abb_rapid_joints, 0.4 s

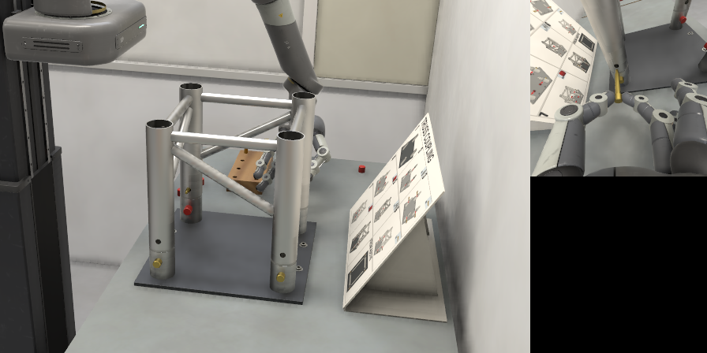R joints -45 86 0 67 -71 92 -121, 513 188 97, 10 -85 -52, -96 5 -26, 9, tips 0 -18 175, 30 95 176, 0 15 177, -30 107 171. Torso joints 978. Base. Camera 629 -1359 775, -12 91 -41, 99 15 4
MoveAbsJ [-44.5,85.8,0.4,67.4,-71.5,92.3,-120.9], vmax, fine, tool0;
g_MoveTo 9.2;
Set_thumb [0.0,-17.9,175.0];
Set_index [30.3,95.0,176.0];
Set_middle [0.0,14.6,177.5];
Set_ring [-30.3,107.1,170.9];
Set_torso [978.4];
Set_base [0.0,0.0,0.0];

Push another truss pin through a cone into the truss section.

MoveAbsJ [-44.2,85.4,0.5,68.5,-71.5,91.3,-120.2], vmax, fine, tool0;
g_MoveTo 0.0;
Set_thumb [0.0,0.2,167.0];
Set_index [30.3,94.8,176.0];
Set_middle [0.0,-14.5,163.3];
Set_ring [-30.3,107.5,170.7];
